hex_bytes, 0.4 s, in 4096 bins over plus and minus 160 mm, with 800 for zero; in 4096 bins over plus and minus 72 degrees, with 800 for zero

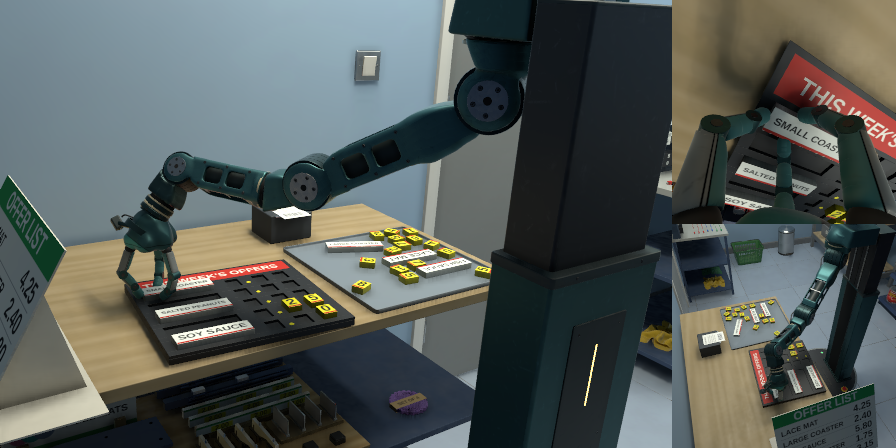R -332 562 1212, 1 100 0, 87 -1 49, 38, tips 0 -27 152, 24 14 152, -23 14 152. Base. Camera 1377, 2 32 95, 100 -5 0

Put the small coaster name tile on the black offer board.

800800800800800800ACE8007568218CD86F83F73286F840800800800
